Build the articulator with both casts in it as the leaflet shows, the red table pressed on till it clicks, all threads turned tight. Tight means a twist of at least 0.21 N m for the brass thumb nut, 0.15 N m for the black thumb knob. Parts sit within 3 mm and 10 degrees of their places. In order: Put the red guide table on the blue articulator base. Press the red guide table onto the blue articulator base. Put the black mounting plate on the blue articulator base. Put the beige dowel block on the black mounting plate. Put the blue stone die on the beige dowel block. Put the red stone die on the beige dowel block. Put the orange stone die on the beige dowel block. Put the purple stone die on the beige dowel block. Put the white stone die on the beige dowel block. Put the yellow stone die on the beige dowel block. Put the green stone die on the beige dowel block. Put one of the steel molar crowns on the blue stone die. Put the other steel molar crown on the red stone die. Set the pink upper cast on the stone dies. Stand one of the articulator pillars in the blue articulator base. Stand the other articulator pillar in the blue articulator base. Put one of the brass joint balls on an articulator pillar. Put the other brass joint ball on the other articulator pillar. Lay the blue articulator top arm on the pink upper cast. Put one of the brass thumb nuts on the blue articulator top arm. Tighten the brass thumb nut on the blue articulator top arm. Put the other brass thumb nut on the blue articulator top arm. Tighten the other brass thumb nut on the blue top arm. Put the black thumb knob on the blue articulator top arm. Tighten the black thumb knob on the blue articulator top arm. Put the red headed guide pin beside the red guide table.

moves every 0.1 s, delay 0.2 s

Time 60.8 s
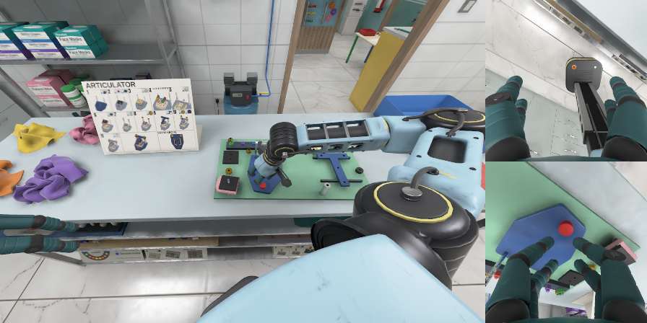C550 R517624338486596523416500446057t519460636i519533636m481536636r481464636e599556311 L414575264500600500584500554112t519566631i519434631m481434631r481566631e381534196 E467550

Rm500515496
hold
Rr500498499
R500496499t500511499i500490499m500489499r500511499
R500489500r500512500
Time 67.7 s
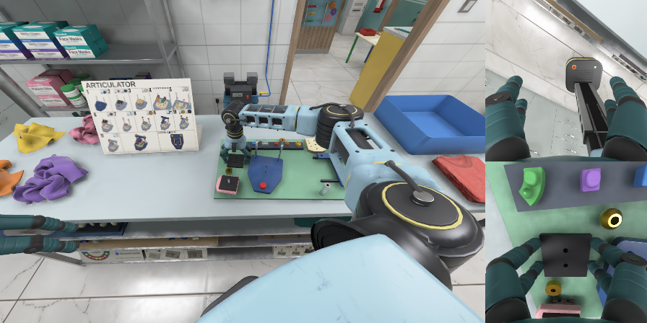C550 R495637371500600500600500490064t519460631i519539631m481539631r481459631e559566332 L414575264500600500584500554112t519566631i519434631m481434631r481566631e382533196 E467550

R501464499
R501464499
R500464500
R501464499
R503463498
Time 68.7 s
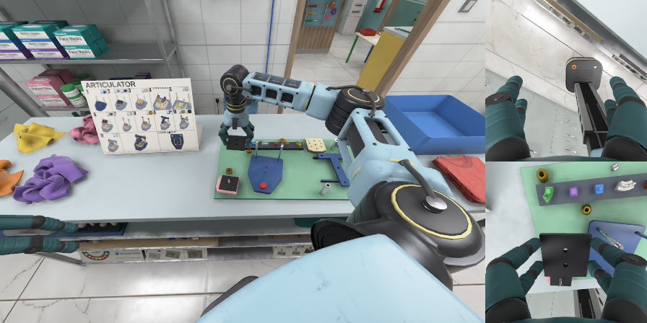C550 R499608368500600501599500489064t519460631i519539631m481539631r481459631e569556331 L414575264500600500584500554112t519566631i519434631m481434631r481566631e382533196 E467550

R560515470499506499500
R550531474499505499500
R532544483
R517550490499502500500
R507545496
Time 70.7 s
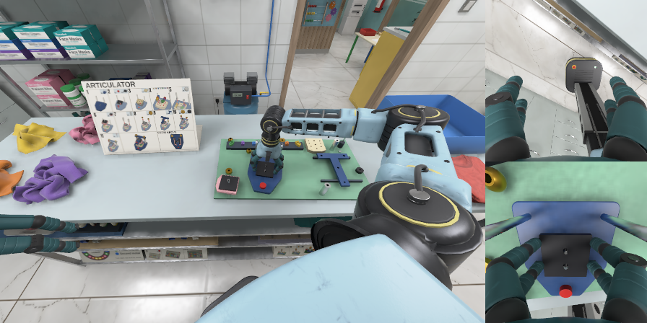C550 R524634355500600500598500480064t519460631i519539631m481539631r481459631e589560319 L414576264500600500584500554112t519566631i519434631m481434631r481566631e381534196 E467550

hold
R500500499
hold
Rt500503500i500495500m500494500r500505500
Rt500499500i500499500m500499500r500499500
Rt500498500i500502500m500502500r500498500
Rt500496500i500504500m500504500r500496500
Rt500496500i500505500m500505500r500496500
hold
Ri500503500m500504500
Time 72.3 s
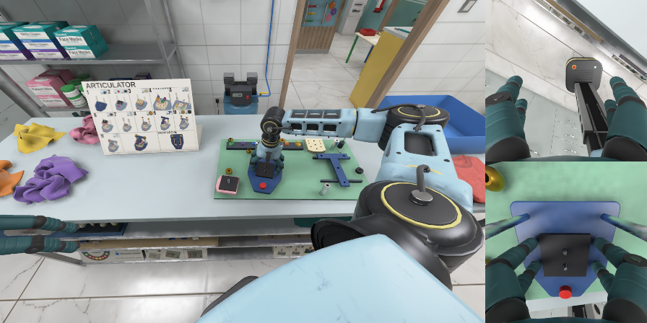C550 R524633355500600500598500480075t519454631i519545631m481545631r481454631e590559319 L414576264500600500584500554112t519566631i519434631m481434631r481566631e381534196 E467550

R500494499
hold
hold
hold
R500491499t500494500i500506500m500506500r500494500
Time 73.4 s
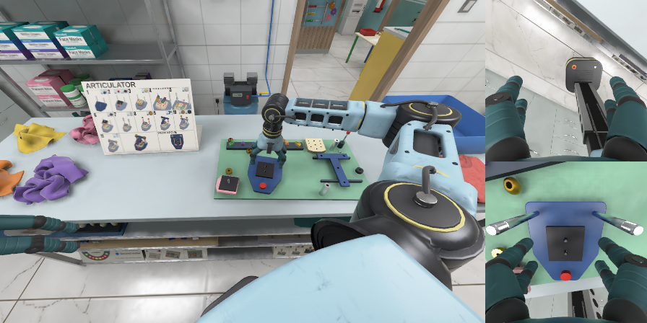C550 R524620355500600500598500480086t519449631i519551631m481551631r481449631e591556318 L414576264500600500584500554112t519566631i519434631m481434631r481566631e381534196 E467550

R519468516498533501500
R526481524497546501500
R531492528497553502500
R533500531497556502500
R535502532498557503500
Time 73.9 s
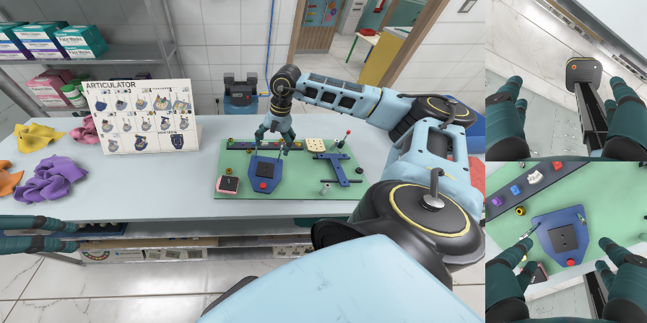C550 R531606361498600498582500442087t519448631i519551631m481551631r481449631e593554316 L414576264500600500584500554112t519566631i519434631m481434631r481566631e381534196 E467550

R537502532499557503500
R538502532499557503500
R539503532500557504500
R541503533501557504500
R542502532502557503500
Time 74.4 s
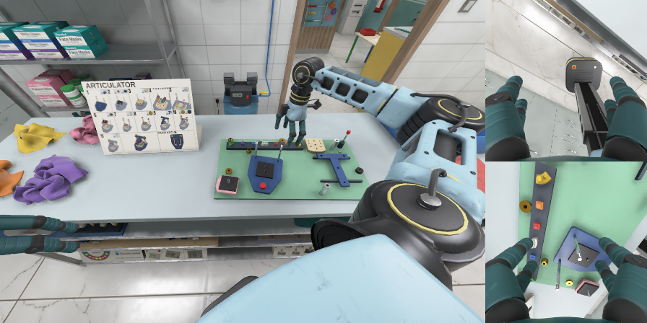C550 R546607375491600498509499400087t519448631i519551631m481551631r481449631e596554314 L414576264500600500584500554112t519566631i519434631m481434631r481566631e381534196 E467550

R543502531503557503500
R545502530503557502500
R546502530504557502500
R546503529504557502500
R546505527505557501500
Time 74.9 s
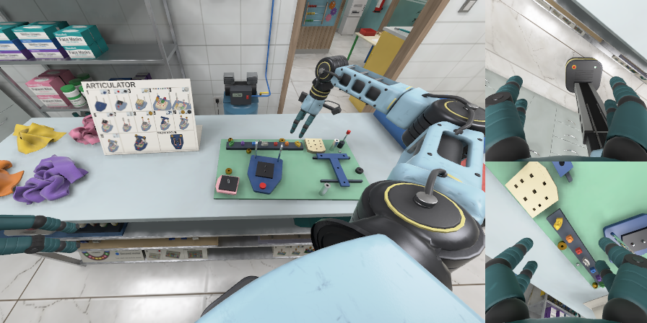C550 R565608390489599509431499428087t519448631i519551631m481551631r481449631e597554312 L414576264500600500584500554112t519566631i519434631m481434631r481566631e381534196 E467550

R542516523505552500500
R535530518504543500500
R523543511503528499500
R512548506502514499500e493507507
R504543501
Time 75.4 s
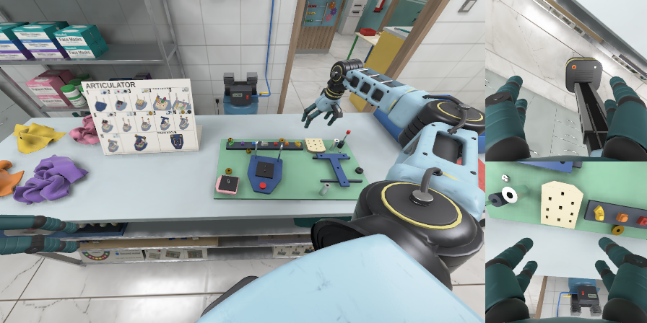C550 R583615401498598519400499496087t519448631i519551631m481551631r481449631e595556314 L414576264500600500584500554112t519566631i519434631m481434631r481566631e381534196 E467550

R500532499501501499500
R499518498
hold
hold
hold
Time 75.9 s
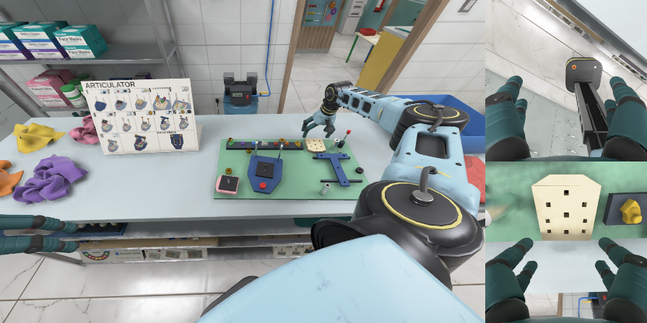C550 R585630401501598520400500504087t519448631i519551631m481551631r481449631e593558316 L414575264500600500584500554112t519566631i519434631m481434631r481566631e381533196 E467550

hold
hold
hold
R499498498
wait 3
R500505498
R500511498500501500500
R500515498
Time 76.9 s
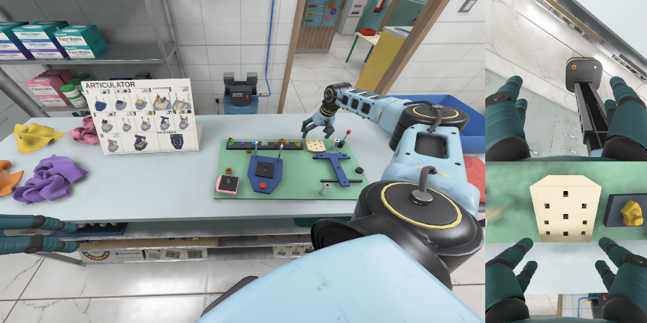C550 R585631401501598520400500504087t519448631i519551631m481551631r481449631e593558316 L414575264500600500584500554112t519566631i519434631m481434631r481566631e381533196 E467550

R500515498
R500510498
hold
hold
hold
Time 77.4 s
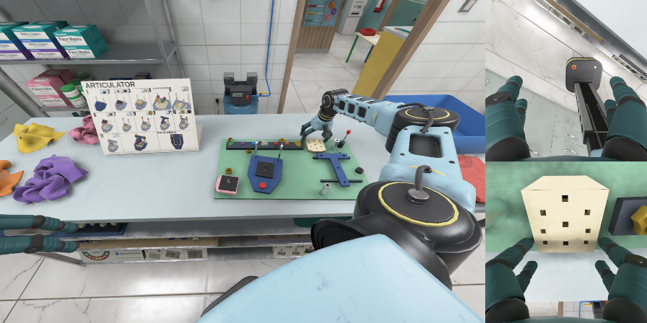C550 R585636401501598520400500505087t519448631i519551631m481551631r481449631e592559317 L414575264500600500584500554112t519566631i519434631m481434631r481566631e381533196 E467550

R500499499t500506500i500495500m500494500r500506500
Rt500502500i500498500m500497500r500503500
Rt500506501i500492501m500492501r500508501
Rt500505500i500495500m500495500r500505500
hold
Rt500499499i500502499m500497499r500503499
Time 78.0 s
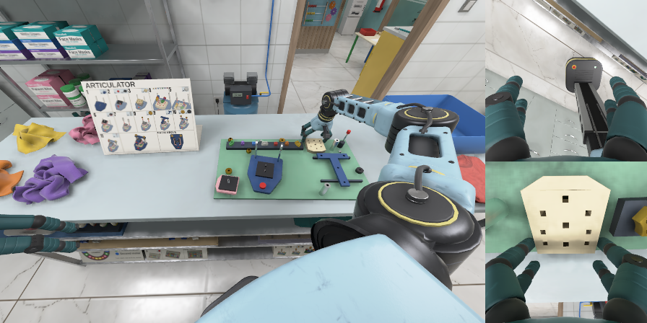C550 R585637401501598520400500505076t519454632i519546632m481545632r481455632e592559317 L414575264500600500584500554112t519566631i519434631m481434631r481566631e381533196 E467550

Rt500501500i500499500m500499500r500501500
Rt500505500i500493500m500494500r500506500
Rt500509500i500487500m500490500r500510500
hold
Rt500510500i500487500m500491499r500509499
R499499499501495500500
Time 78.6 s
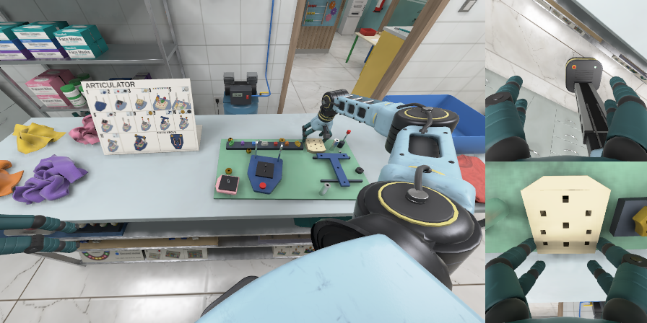C550 R585637401501598520400500505074t519456631i519545631m481536631r481464631e592559317 L414575264500600500584500554112t519566631i519434631m481434631r481566631e381533196 E467550

R498499499500490500500t500507500i500490500m500499500r500501500
R497499499500485500500t500505500i500492500m500504500r500496500
R497499500500482500500t500504500i500493500m500506500r500494500
R498498500500480500500t500503500i500494500m500506500r500494500
R498498500500479500500i500495500m500505500r500495500
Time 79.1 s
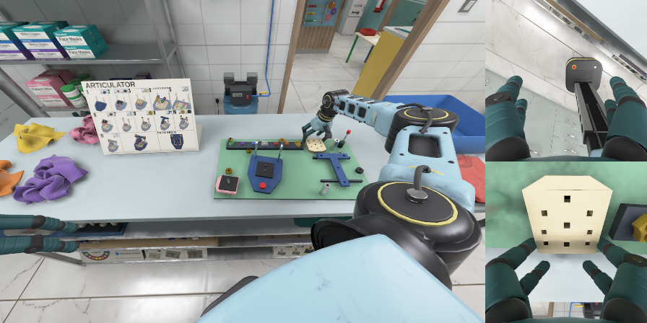C550 R584637401498598520401500490074t519456631i519546631m481534631r481466631e592560317 L414575264500600500584500554112t519566631i519434631m481434631r481566631e381533196 E467550

R498498499500479500500
R497499499501479500500t500505500i500490500m500498500r500502500
R498499498501481500500t500508500i500486500m500493500r500507500
R498498499500484500500i500485500
R499498499500490500500i500487500
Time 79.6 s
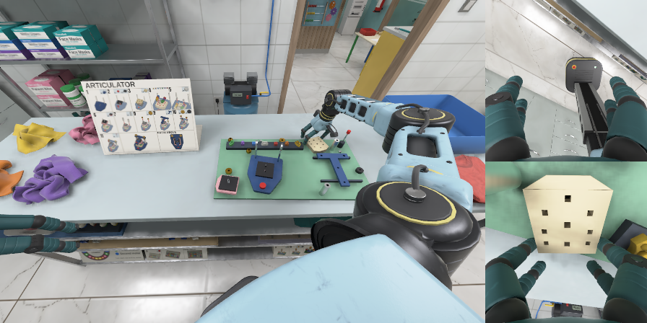C550 R583637402492598519408500460074t519456631i519546631m481536631r481464631e591560317 L414575264500600500584500554112t519566631i519434631m481434631r481566631e381533196 E467550

Rt500506500i500489500m500501500r500499500
Rt500504500i500492500m500504500r500496500
Ri500493500m500505500r500495500
Rt499503500i500494500m500505500r500495500
Ri500495500m500504500r500496500
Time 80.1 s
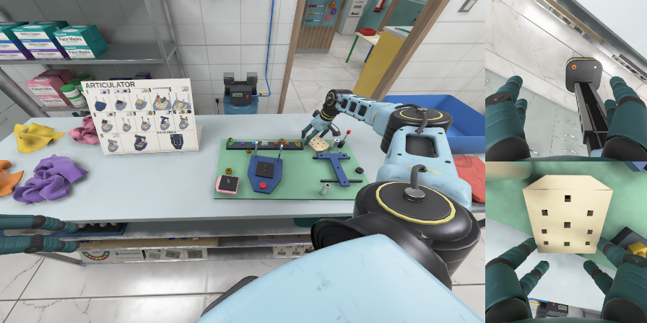C550 R583636402490598518412500452074t519456631i519546631m481535631r481465631e591560318 L414575264500600500584500554112t519566631i519434631m481434631r481566631e381533196 E467550

Rt500501500i500497500m500501500r500499500
Rt501500500i500499500m500498500r500502500
Rt501498500i500502500m500499500r500501500
Rt500496500i500504500m500502500r500498500
Rt500491500i500509500m500514500r500486500
Rt500493500i500507500
Rt500498500i500502500
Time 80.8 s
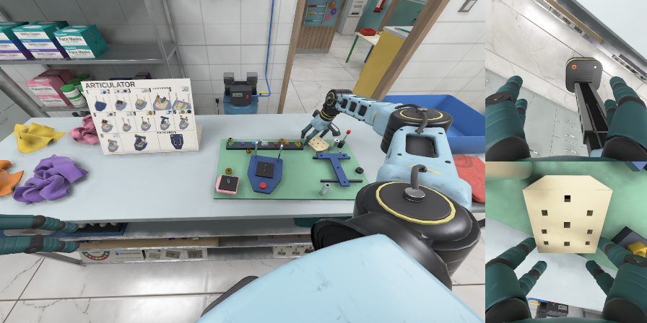C550 R583636402490598518412500452083t519452631i519550631m481540631r481461631e591560318 L414575264500600500584500554112t519566631i519434631m481434631r481566631e381533196 E467550

Ri500497500
R500497498
R500492498
R500490498
hold
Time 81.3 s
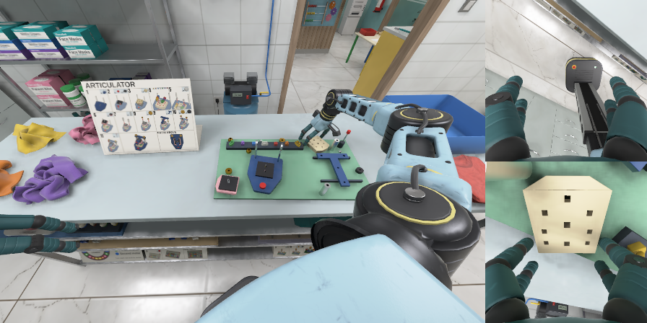C550 R583636402490598518412500452086t519449631i519551631m481550631r481450631e591560318 L414575264500600500584500554112t519566631i519434631m481434631r481566631e381533196 E467550

hold
R500498499
hold
hold
R499491498500499500500t499498500i500502500m500502500r500498500
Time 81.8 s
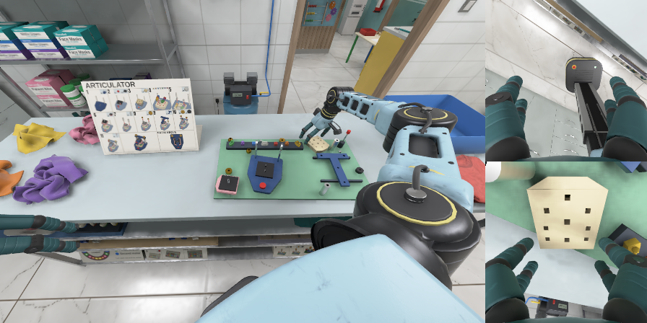C550 R583634402490598518412500452085t519449631i519551631m481550631r481450631e591560317 L414575264500600500584500554112t519566631i519434631m481434631r481566631e381533196 E467550

R499483498500496500500
R500476496499485500500r500498500
R501475493498471499500t500499500
R502480490498458498500
R502486489498450497500
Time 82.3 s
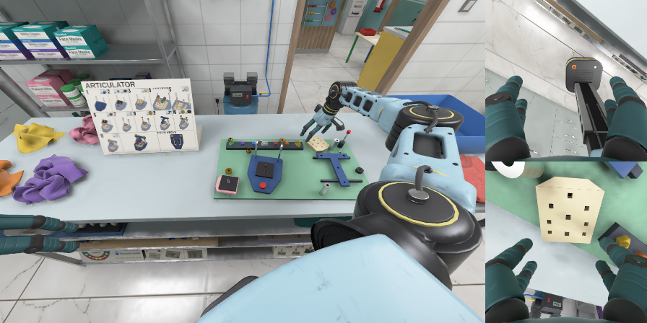C550 R583627401488598516421500439089t518448631i519552631m481552631r481448631e592558317 L414575264500600500584500554112t519566631i519434631m481434631r481566631e381533196 E467550

R501491489498446497500
R501493488498444497500
R501494488499443496500
R501494488500443496500
R501494490501443496500
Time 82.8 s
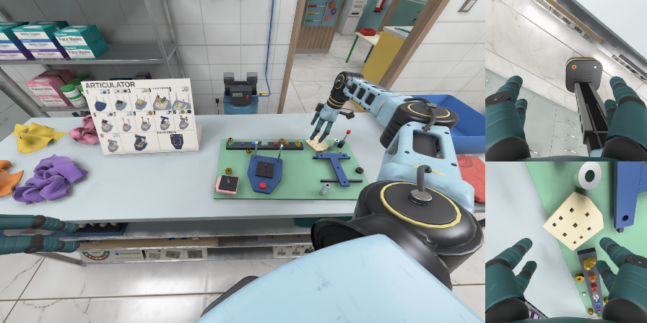C550 R584623396485599502488500401089t518447631i519552631m481552631r481448631e590558319 L414575264500600500584500554112t519566631i519434631m481434631r481566631e381533196 E467550

R502494491501444496500
R503494493502444497500
R503494495502444497500
R503494496503444497500
R504494497503444498500
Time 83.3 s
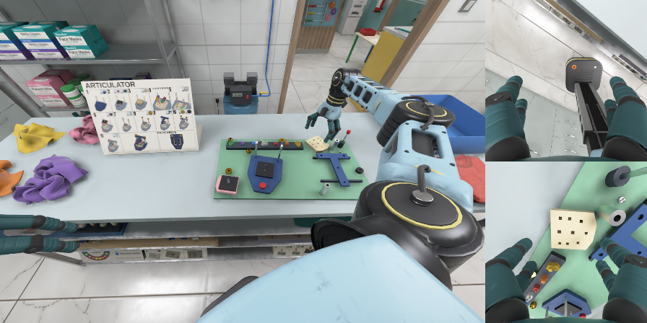C550 R585621393493600494566500425089t518447631i519552631m481552631r481448631e589558319 L414575264500600500584500554112t519566631i519434631m481434631r481566631e381533196 E467550

R504493497503444498500
R505494497503444499500
R504495497504444500500
R505500497504445500500
R504514497503453501500e505499497
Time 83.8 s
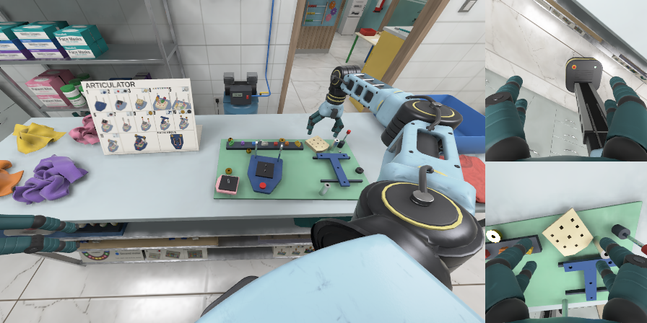C550 R587619392500600497600500500089t518447631i519552631m481552631r481448631e591557318 L414575264500600500584500554112t519566631i519434631m481434631r481566631e381533196 E467550

R503529498502464501500e500501499
R502534498501479501500e496505503
R501529499501490500500
R500517498
hold
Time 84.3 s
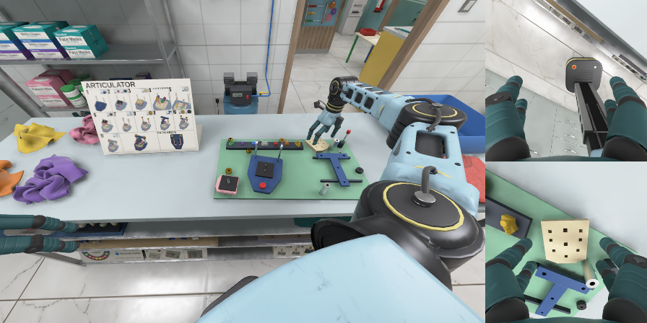C550 R588629392500600499588500547089t518447631i519553631m481552631r481448631e592558317 L414575264500600500584500554112t519566631i519434631m481434631r481566631e381533196 E467550

hold
hold
R500499499
hold
hold
R499505499500501500500
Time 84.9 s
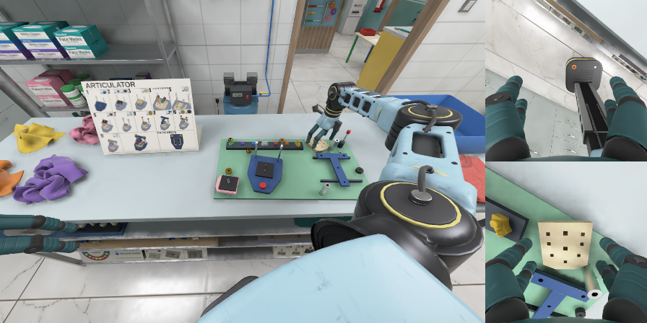C550 R588631392500600500588500548089t518447631i519553631m481552631r481448631e592558317 L414575264500600500584500554112t519566631i519434631m481434631r481566631e381533196 E467550

R498510499
R498515499500501500500
R499515499
R500510499
hold
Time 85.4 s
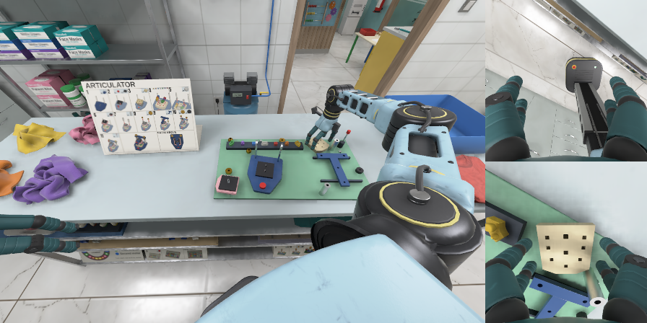C550 R588635392500600500588500547089t518447631i519553631m481552631r481448631e590560318 L414575264500600500584500554112t519566631i519434631m481434631r481566631e381533196 E467550

hold
R499499498
hold
hold
R500499499t500512500i500488500m500488500r500512500
